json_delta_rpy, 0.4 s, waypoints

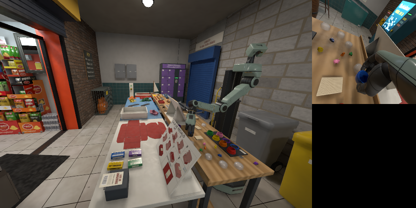R 294 -700 70, 0 -1 -100, 86 -51 0, 42, tips 20 25 148, 31 86 150, 8 87 150, -13 50 70. Base. Camera 1046 -1124 565, -95 14 -28, 14 99 2

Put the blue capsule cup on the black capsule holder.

{"arm": {"position": {"x": 42.3, "y": 87.6, "z": 4.2}, "rotation": {"roll": 0.3, "pitch": -0.3, "yaw": 6.7}, "grip": 0.24, "thumb": {"thumb_x": 0.4, "thumb_y": 6.6, "thumb_z": -1.1}, "index": {"index_x": -0.5, "index_y": -3.7, "index_z": -0.6}, "middle": {"middle_x": -0.3, "middle_y": -2.8, "middle_z": -0.8}, "ring": {"ring_x": 0.0, "ring_y": 0.0, "ring_z": -0.1}}, "base": {"forward": 0.1, "left": 0.0, "turn_left": 0.0}}
